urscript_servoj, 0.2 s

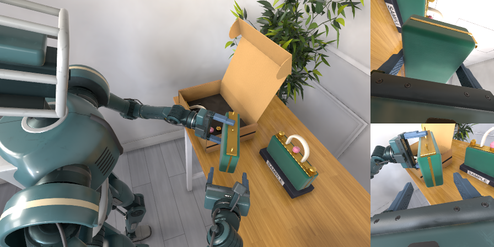R joints 65 69 -75 118 -53 24 -52, 463 -122 199, 38 87 -31, 91 -40 0, 86. L joints 21 29 -34 118 -160 29 111, 527 45 183, 79 -61 -4, 6 1 100, 100. Torso joints 486. Base. Camera 285 -415 777, 12 67 -73, 98 -21 -2
servoj([1.1399, 1.2090, -1.3017, 2.0608, -0.9266, 0.4121, -0.8989]) # right
rq_move(57) # right
servoj([0.3656, 0.5022, -0.6021, 2.0665, -2.8012, 0.5059, 1.9332]) # left
rq_move(24) # left
set_torso([0.486])
set_base([0.000, 0.000, 0.0000])

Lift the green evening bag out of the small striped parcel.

servoj([1.1406, 1.2087, -1.3028, 2.0619, -0.9286, 0.4107, -0.8975]) # right
servoj([0.3374, 0.4498, -0.5920, 2.0439, -2.8098, 0.4469, 1.8625]) # left
rq_move(47) # left
set_base([0.000, 0.000, -0.0001])
